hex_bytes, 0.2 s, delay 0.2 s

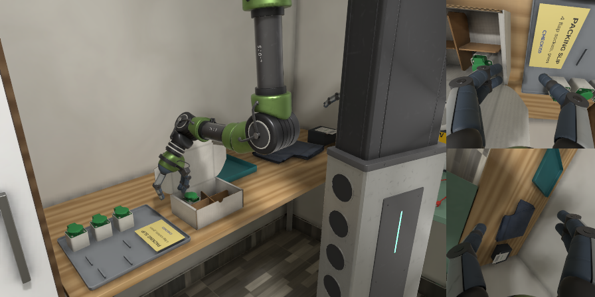R 468 362 1353, -59 74 32, -77 -64 7, 118, tips 0 -68 146, 12 67 147, -12 67 147. L -190 524 1012, -9 99 13, -77 1 -64, 60, tips 0 39 146, 12 -38 146, -12 -38 146. Base. Camera 653, -1 35 94, 100 3 0

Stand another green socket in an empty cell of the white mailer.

8008008008008008001178008008008008008008008008006869988618047F980285B800800800800800800800800800800800800
